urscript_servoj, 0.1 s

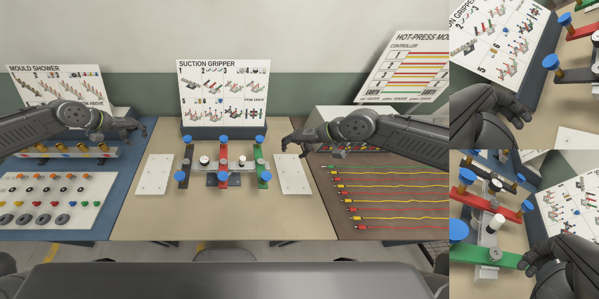R joints 101 76 -112 118 99 -43 -20, 450 -246 216, 0 1 -100, 57 82 1, 46, tips 13 10 104, 20 68 105, 5 68 105, -9 34 55, -18 34 49. L joints 103 76 -113 103 102 -43 -20, 507 330 222, 0 0 -100, -77 64 0, 40, tips 13 -13 105, 20 -66 106, 5 -66 106, -8 -33 56, -18 -33 50. Torso joints 803. Base. Head 0 52. Camera 128 0 646, 61 0 -79, 0 -100 0
servoj([1.7569, 1.3305, -1.9491, 2.0617, 1.7270, -0.7474, -0.3426]) # right
rq_move(110) # right
set_thumb([0.013, 0.010, 0.104]) # right
set_index([0.020, 0.068, 0.105]) # right
set_middle([0.005, 0.068, 0.105]) # right
set_ring([-0.009, 0.034, 0.055]) # right
set_little([-0.018, 0.034, 0.049]) # right
servoj([1.8017, 1.3323, -1.9795, 1.8031, 1.7882, -0.7539, -0.3470]) # left
rq_move(127) # left
set_thumb([0.013, -0.013, 0.105]) # left
set_index([0.020, -0.066, 0.106]) # left
set_middle([0.005, -0.066, 0.106]) # left
set_ring([-0.008, -0.033, 0.056]) # left
set_little([-0.018, -0.033, 0.050]) # left
set_torso([0.803])
set_base([0.000, 0.000, 0.0000])
set_head([-0.0017, 0.9093])

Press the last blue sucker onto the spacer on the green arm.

servoj([1.8088, 1.3374, -1.9898, 1.9152, 1.7572, -0.7522, -0.3319]) # right
set_ring([-0.009, 0.034, 0.054]) # right
set_little([-0.018, 0.033, 0.050]) # right
set_thumb([0.013, -0.012, 0.104]) # left
set_ring([-0.008, -0.034, 0.055]) # left
set_little([-0.017, -0.033, 0.049]) # left
set_head([0.0008, 0.9073])
